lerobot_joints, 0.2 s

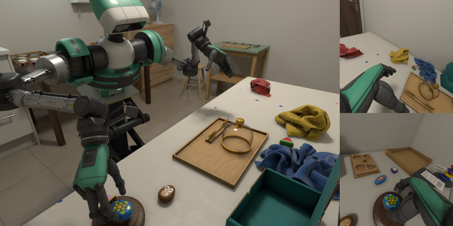R joints 103 64 -83 90 52 -69 90, 688 -398 74, 27 19 -94, 60 -80 1, 55, tips 15 12 125, 24 82 125, 6 82 125, -10 41 63, -21 39 58. L joints 39 57 7 139 51 -95 109, 522 256 207, 52 -57 -64, -62 -76 18, 96, tips 15 12 123, 21 -106 124, 4 -106 125, -13 -107 122, -28 -104 102. Torso joints 112. Base. Camera 1000 -544 469, -62 63 -46, 71 70 0
{"right_j1.pos": 102.5, "right_j2.pos": 64.3, "right_j3.pos": -82.5, "right_j4.pos": 89.5, "right_j5.pos": 51.9, "right_j6.pos": -69.3, "right_j7.pos": 90.5, "right_grip.pos": 57, "right_thumb_x.pos": 15.4, "right_thumb_y.pos": 11.7, "right_thumb_z.pos": 124.7, "right_index_x.pos": 23.9, "right_index_y.pos": 81.5, "right_index_z.pos": 125.4, "right_middle_x.pos": 6.2, "right_middle_y.pos": 81.7, "right_middle_z.pos": 125.5, "right_ring_x.pos": -9.7, "right_ring_y.pos": 40.8, "right_ring_z.pos": 62.6, "right_little_x.pos": -21.4, "right_little_y.pos": 39.2, "right_little_z.pos": 58.2, "left_j1.pos": 39.0, "left_j2.pos": 57.0, "left_j3.pos": 7.3, "left_j4.pos": 139.4, "left_j5.pos": 51.1, "left_j6.pos": -94.7, "left_j7.pos": 108.7, "left_grip.pos": 100, "left_thumb_x.pos": 15.0, "left_thumb_y.pos": 12.0, "left_thumb_z.pos": 123.1, "left_index_x.pos": 21.1, "left_index_y.pos": -105.6, "left_index_z.pos": 124.2, "left_middle_x.pos": 4.0, "left_middle_y.pos": -106.2, "left_middle_z.pos": 125.3, "left_ring_x.pos": -12.6, "left_ring_y.pos": -106.9, "left_ring_z.pos": 121.5, "left_little_x.pos": -28.1, "left_little_y.pos": -104.4, "left_little_z.pos": 102.2, "t1.pos": 112.3, "forward.pos": 0.0, "left.pos": 0.0, "turn_left.pos": 0.0}

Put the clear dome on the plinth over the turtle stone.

{"right_j1.pos": 104.6, "right_j2.pos": 65.3, "right_j3.pos": -82.2, "right_j4.pos": 94.4, "right_j5.pos": 52.7, "right_j6.pos": -71.3, "right_j7.pos": 87.1, "right_grip.pos": 57, "right_thumb_x.pos": 15.5, "right_thumb_y.pos": 11.4, "right_thumb_z.pos": 124.7, "right_index_x.pos": 23.9, "right_index_y.pos": 81.7, "right_index_z.pos": 125.4, "right_middle_x.pos": 6.2, "right_middle_y.pos": 80.9, "right_middle_z.pos": 125.4, "right_ring_x.pos": -9.7, "right_ring_y.pos": 40.7, "right_ring_z.pos": 63.9, "right_little_x.pos": -21.2, "right_little_y.pos": 38.7, "right_little_z.pos": 59.2, "left_j1.pos": 38.8, "left_j2.pos": 56.9, "left_j3.pos": 7.3, "left_j4.pos": 139.4, "left_j5.pos": 51.0, "left_j6.pos": -94.6, "left_j7.pos": 108.7, "left_grip.pos": 100, "left_thumb_x.pos": 15.0, "left_thumb_y.pos": 12.0, "left_thumb_z.pos": 123.1, "left_index_x.pos": 21.1, "left_index_y.pos": -105.6, "left_index_z.pos": 124.2, "left_middle_x.pos": 4.0, "left_middle_y.pos": -106.2, "left_middle_z.pos": 125.3, "left_ring_x.pos": -12.6, "left_ring_y.pos": -106.9, "left_ring_z.pos": 121.5, "left_little_x.pos": -28.1, "left_little_y.pos": -104.4, "left_little_z.pos": 102.2, "t1.pos": 112.7, "forward.pos": 0.0, "left.pos": 0.0, "turn_left.pos": 0.0}
